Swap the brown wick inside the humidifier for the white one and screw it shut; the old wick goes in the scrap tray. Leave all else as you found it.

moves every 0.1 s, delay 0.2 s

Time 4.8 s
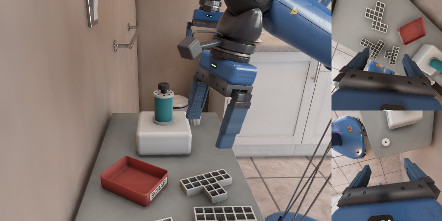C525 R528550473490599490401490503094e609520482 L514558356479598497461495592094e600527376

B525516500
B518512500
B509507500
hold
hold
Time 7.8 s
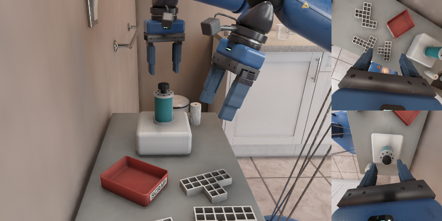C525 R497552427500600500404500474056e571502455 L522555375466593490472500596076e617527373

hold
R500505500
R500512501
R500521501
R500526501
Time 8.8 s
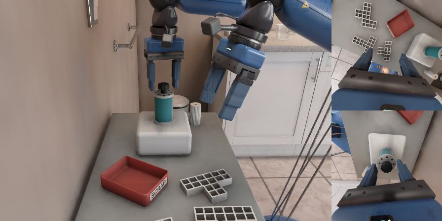C525 R497563427500600500404500474056e572503455 L522555375466593490472500596076e617527373

hold
R500500500500500500460
R500500500500500500460
R500500500500500500460
R500500500500500500460
R500500501500500500461
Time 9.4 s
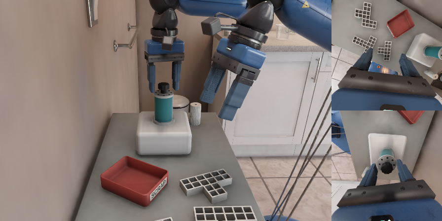C525 R497564427500600500404500474053e572503455 L522555375466593490472500596076e617527373

hold
hold
hold
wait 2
R500499500500477500500
R500499500500454500500
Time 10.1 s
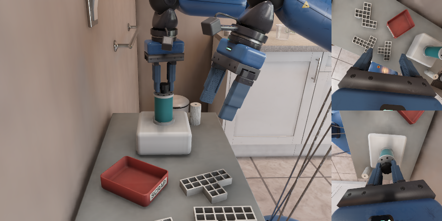C525 R497564427500600500404500474028e572503455 L522555374466593490472500596076e617527373

R500499500500447500500
R500499500500446500500
R500499500500446500500
R500499500500446500500
R500499500500446500500
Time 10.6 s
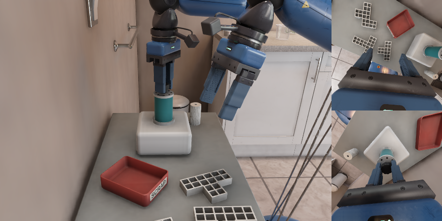C525 R497564427500600500458500409028e572503455 L522555375466593490472500596076e617527373

R500499500500446500500
R500499500500446500500
R500499500500446500500
R500499500500446500500
R500499500500446500500
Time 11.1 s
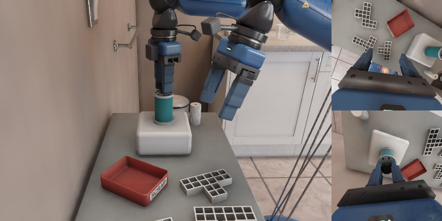C525 R497564427500600500556500417028e572503456 L522555375466593490472500596076e617527373

R500499499500445500500
R500499499500446500500
R500499499500446500500
R500499499500446500500
R500499499500446500500
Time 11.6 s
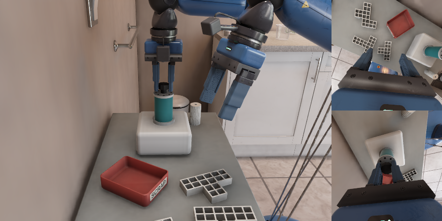C525 R497564427500600500600500506028e572503455 L522555375466593490472500596076e617527373

R501499499500446500500
R501499499500446500500
R501499500500446500500
R501499500500445500500
R501499500500449500510
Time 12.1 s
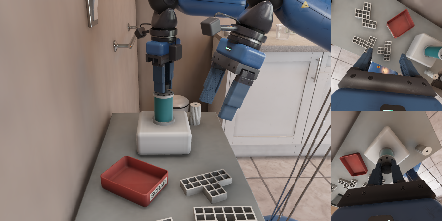C525 R497564427500600500536500593028e572503455 L522555375466593490472500596076e617527373

R501499500500467500500
R501499500500486500500
R501499500500496500500
R501499500500499500500
R500500500
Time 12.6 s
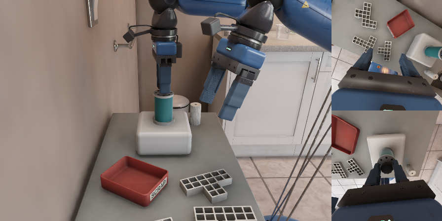C525 R497564427500600500484500599038e572503455 L522555375466593490472500596076e617527373

hold
hold
hold
hold
R501499500500522500500
R501499500500543500500
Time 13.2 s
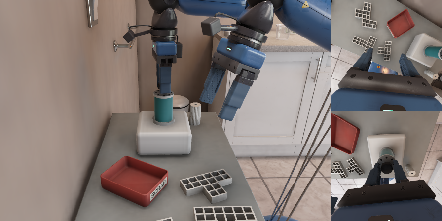C525 R497564427500600500484500599038e572503455 L522555375466593490472500596076e617527373

R500500500500549500500
R500500500500550500500
R500500500500551500500
R500500500500551500500
R500500500500550500500
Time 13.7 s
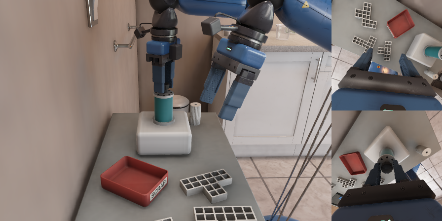C525 R497564427500600500560500580038e572503455 L522555375466593490472500596076e617527373

R500499500500550500500
R500499500500550500500
R500500500500551500500
R501500500500551500500
R501500500500550500500
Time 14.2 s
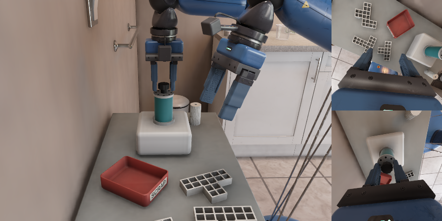C525 R497564427500600500599500486038e572503455 L522555375466593490472500596076e617527373

R500500500500550500500
R500500500500550500500
R500499500499550500500
R500499500499550500500
R500500501500551500500
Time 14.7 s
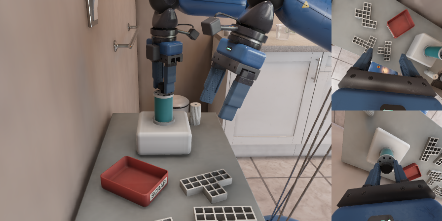C525 R497564427500600500553500415038e572503455 L522555375466593490472500596076e617527373

R500500500500551500500
R500500500500550500500
R501499500500547500462
R501499500500531500500
R500500500500514500500
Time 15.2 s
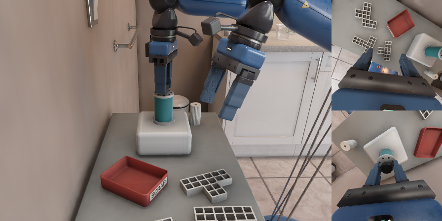C525 R497564427500600500461500408038e572503455 L522555375466593490472500596076e617527373

hold
hold
hold
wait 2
R500499500500479500500
R500499500500457500500
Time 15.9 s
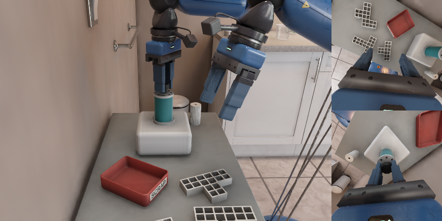C525 R497564427500600500443500418028e572503455 L522555375466593490472500596076e617527373

R500499500500450500500
R500499500500450500500
R500499500500450500500
R500499500500449500500
R500499500500449500500
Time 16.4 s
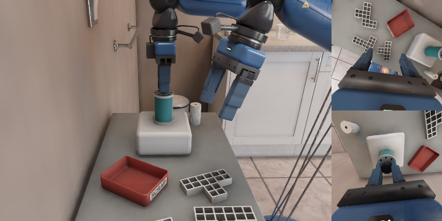C525 R497564427500600500519500402028e572503455 L522555375466593490472500596076e617527373

R500499500500450500500
R500499500500450500500
R500499500500450500500
R500499500500449500500
R500499500500449500500
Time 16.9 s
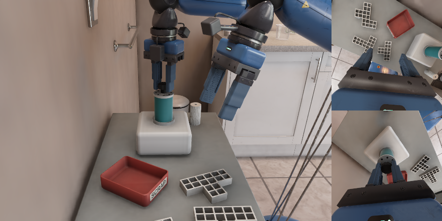C525 R497564427500600500592500460028e572503456 L522555375466593490472500596076e617527373

R500499500500450500500
R500499500500450500500
R500499500500450500500
R500499500500449500500
R501499500500449501500
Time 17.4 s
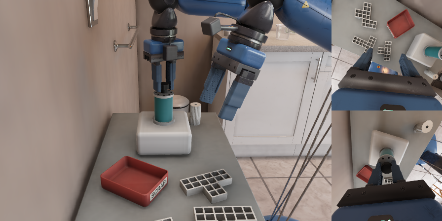C525 R497564427500600500585500553028e572503456 L522555375466593490472500596076e617527373

R501499500500450501500
R501499500500450500500
R501499500500452500510
R501499500500468500500
R501499500500487500500
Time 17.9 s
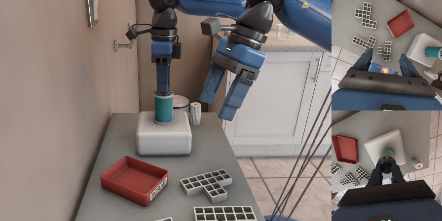C525 R497564427500600500496500600028e572503455 L522555375466593490472500596076e617527373

R501499500500496500500
hold
hold
R500500500
hold
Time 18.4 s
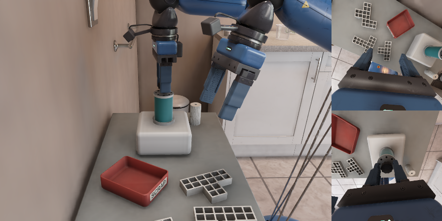C525 R497563427500600500483500599038e572503455 L522555375466593490472500596076e617527373

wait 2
R500500500500523500500
R500500500500546500500
R500499500500554500500
R500499500500555500500
R500500500500554500500
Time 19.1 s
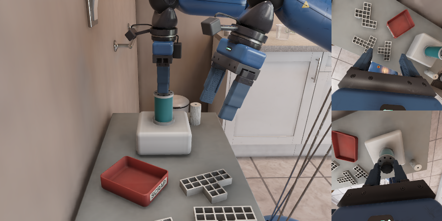C525 R497564427500600500518500598038e572503455 L522555375466593490472500596076e617527373

R501500500500554500500
R501499500500554500500
R500500500500554500500
R500500500500554500500
R500500500500555500500
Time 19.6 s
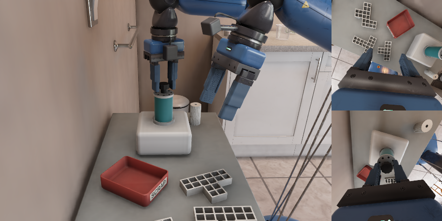C525 R497563427500600500594500534038e572503455 L522555375466593490472500596076e617527373

R500500500500554500500
R500499500500554500500
R500499500500554500500
R500500500500554500500
R501500500500554500500
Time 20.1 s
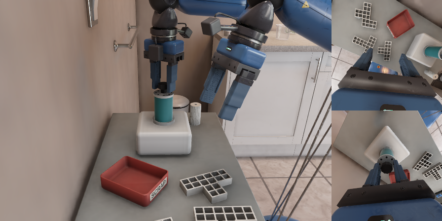C525 R497564427500600500577500436038e572503455 L522555375466593490472500596076e617527373

R500499500499555500500
R500499500499555500500
R500500501500554500500
R501500500500554500500
R500500500500554500500
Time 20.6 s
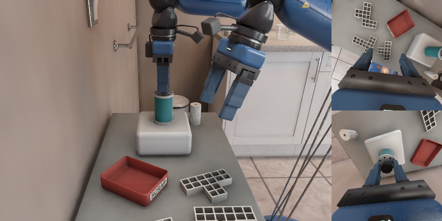C525 R497563427500600500483500401038e572503455 L522555375466593490472500596076e617527373

R500500500500554500500
R500500500500554500500
R501500500500554500500
R500499500500555500500
R500499500500555500500
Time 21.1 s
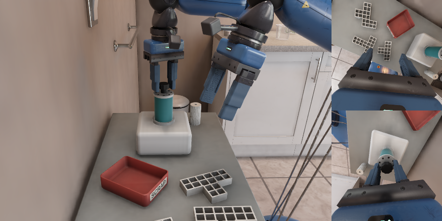C525 R497564427500600500407500464038e572503455 L522555375466593490472500596076e617527373

R500500500500554500500
R500500500500554500500
R500499500500551500462
R500499500500534500500
R500500500500514501500
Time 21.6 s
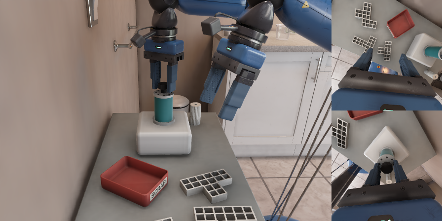C525 R497564427500600500422500563038e572503455 L522555375466593490472500596076e617527373

R500500500500504501500
R501500500500501500500
hold
hold
hold
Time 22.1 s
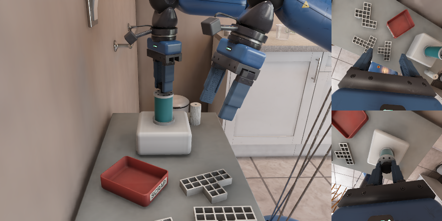C525 R497563427500600500446500584028e572503455 L522555375466593490472500596076e617527373

hold
R501500500500477500500
R501500500500453500500
R501500500500446500500
R501500500500446500500
R500500500500446500500
R500500500500446500500
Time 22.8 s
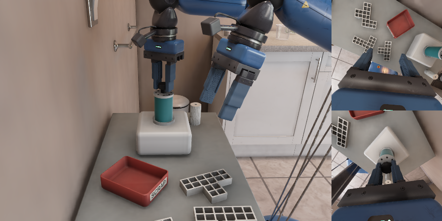C525 R497563427500600500410500543028e572503456 L522555375466593490472500596076e617527373

R500500500500446500500
R500500500500446500500
R500500500500445500500
R500500500500445501500
R500500500500446501500
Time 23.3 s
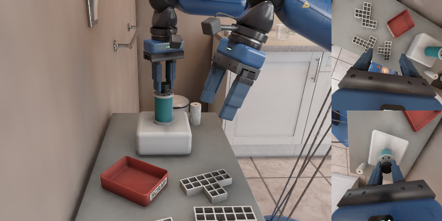C525 R497563427500600500423500436028e572503455 L522555375466593490472500596076e617527373

R500500500500446500500
R500500500500445500500
R500500500500445500500
R500500500500446500500
R500500500500446500500
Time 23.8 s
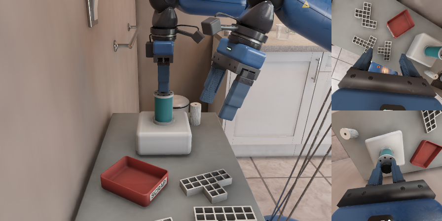C525 R497563427500600500507500400028e572503455 L522555375466593490472500596076e617527373

R500500500500446500500
R500500500500446500500
R500500500500445500500
R500500499500445500500
R500500499500446500500
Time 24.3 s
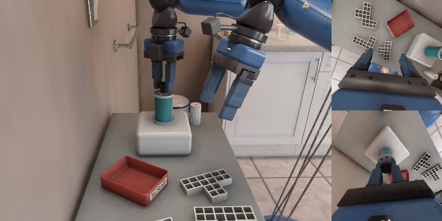C525 R497563427500600500594500465028e572503455 L522555375466593490472500596076e617527373

R500499499500446500500
R500499500500446500500
R500499500500445500500
R501499500500446500500
R501499500500446500500
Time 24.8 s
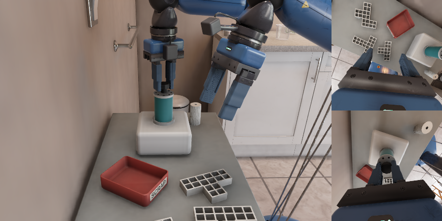C525 R497563427500600500577500563028e572503455 L522555375466593490472500596076e617527373

R501499500500446500500
R501499500500449500510
R501499500500466500500
R501499500500485500500
hold
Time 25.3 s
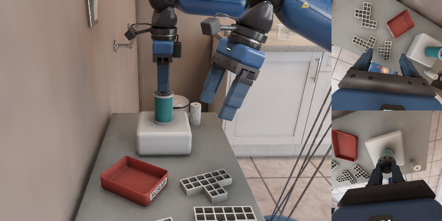C525 R497563427500600500497500600028e572503455 L522555375466593490472500596076e617527373

hold
R500500500
hold
hold
hold
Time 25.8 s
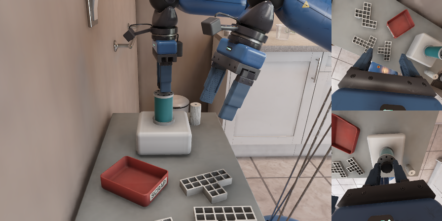C525 R497563427500600500484500599038e572503455 L522555375466593490472500596076e617527373

R500500500500523500500
R501499500500546500500
R501499500500553500500
R500500500500554500500
R500500500500555500500
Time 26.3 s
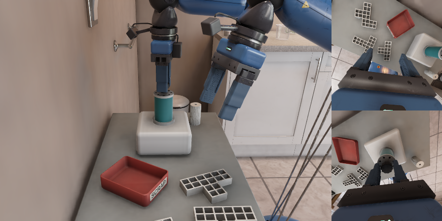C525 R497563427500600500528500596038e572503455 L522555375466593490472500596076e617527373

R500500500500554500500
R500500500500554500500
R500500500500554500500
R500499500500554500500
R500499500500554500500
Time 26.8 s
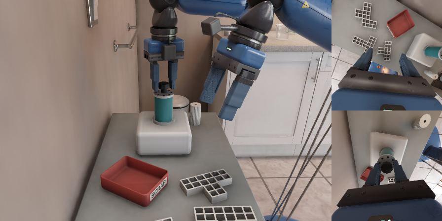C525 R497563427500600500597500524038e572503455 L522555375466593490472500596076e617527373

R500500500500554500500
R501500500500554500500
R501500500500555500500
R500500500500554500500
R500499500500554500500
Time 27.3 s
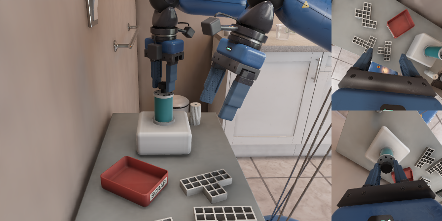C525 R497563427500600500562500421038e572503455 L522555375466593490472500596076e617527373

R500499500500554500500
R500500500499555500500
R500500500499554500500
R500500501500554500500
R500500500500555500500
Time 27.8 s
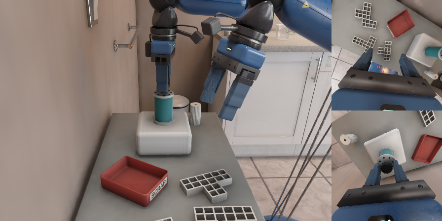C525 R497563427500600500473500404038e572503455 L522555375466593490472500596076e617527373

R500499500500554500500
R501499500500554500500
R501500500500554500500
R500500500500554500500
R500500500500554500500
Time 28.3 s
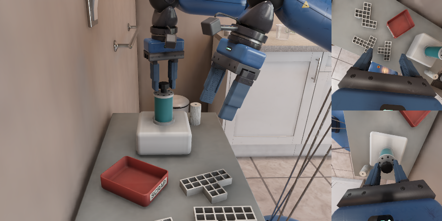C525 R497563427500600500403500474038e572503455 L522555375466593490472500596076e617527373

R500500500500554500500
R500500500500555500500
R500499500500551500462
R500499500500533500500
R500500500500514501500
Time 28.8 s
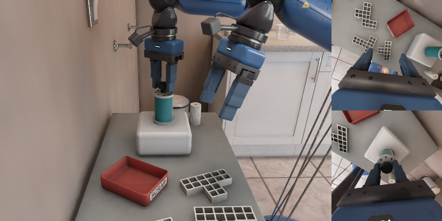C525 R497563427500600500429500570038e572503455 L522555375466593490472500596076e617527373

R500500500500505501500
R501500500500501500500
hold
hold
hold
hold
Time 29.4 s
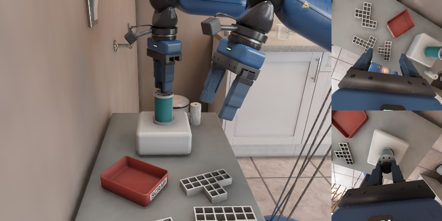C525 R497563427500600500446500584028e572503455 L522555375466593490472500596076e617527373

R500499500500477500500
R500499500500454500500
R500499500500447500500
R500499500500446500500
R500499500500445500500
R500499500500446500500
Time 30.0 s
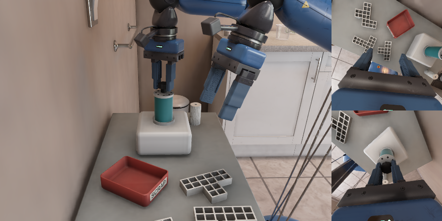C525 R497563427500600500406500534028e572503456 L522555375466593490472500596076e617527373

R500499500500446500500
R500499500500446500500
R500499500500446500500
R500499500500445500500
R500499500500445501500
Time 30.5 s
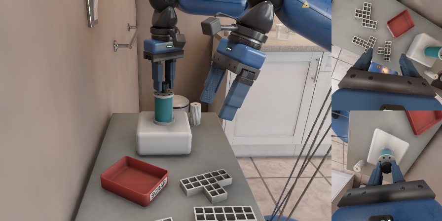C525 R497563427500600500423500436028e572503456 L522555375466593490472500596076e617527373

R500499500500446501500
R500499500500446500500
R500499500500446500500
R500499500500446501500
R500499500500446500500
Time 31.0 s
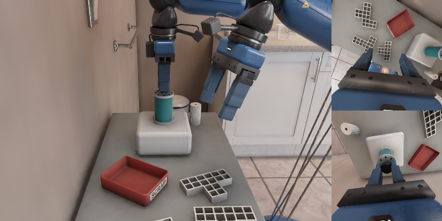C525 R497563427500600500517500401028e572503456 L522555375466593490472500596076e617527373

R500499500500445500500
R500499500500445501500
R500499500500446500500
R500499500500446500500
R500499500500445501500
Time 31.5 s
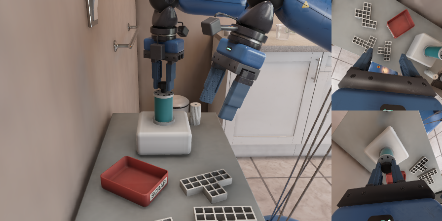C525 R497563427500600500594500465028e572503456 L522555375466593490472500596076e617527373

R500499500500445500500
R500499500500446500500
R500499500500446501500
R500499500500446501500
R500499500500446500500
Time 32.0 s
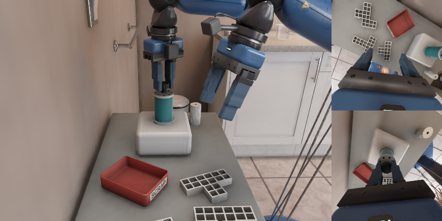C525 R497563427500600500577500563028e572503455 L522555375466593490472500596076e617527373

R500499500500446500500
R501499500500449501510
R501499500500466500500
R501499500500485500500
hold
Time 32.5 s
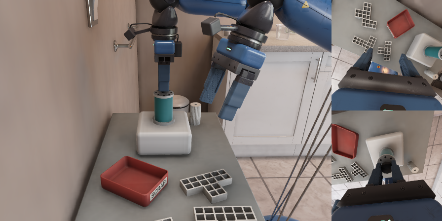C525 R497563427500600500491500600029e572503455 L522555375466593490472500596076e617527373

hold
hold
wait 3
R500500500500523500500
R500500500500546500500
R500499500500553500500
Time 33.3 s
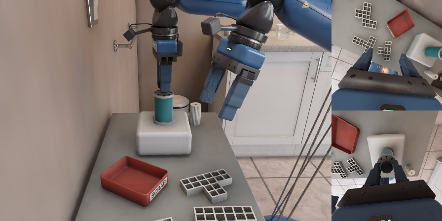C525 R497563427500600500489500599038e572503455 L522555375466593490472500596076e617527373

R500499500500554500500
R500500500499555500500
R500500500499554500500
R500500500500554500500
R500500500500554500500
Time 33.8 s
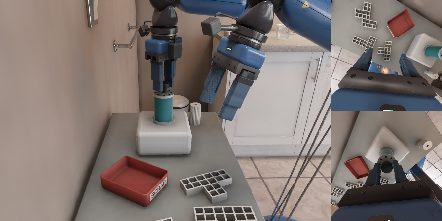C525 R497563427500600500579500561038e572503456 L522555375466593490472500596076e617527373

R501500500500554500500
R501500500500555500500
R500500500500554500500
R500500500500554500500
R500499500500554500500
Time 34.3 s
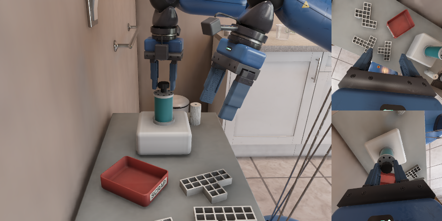C525 R497563427500600500596500472038e572503455 L522555375466593490472500596076e617527373

R500499500499554500500
R500500500499554500500
R500500500500555500500
R500500500500555500500
R501500500500554500500
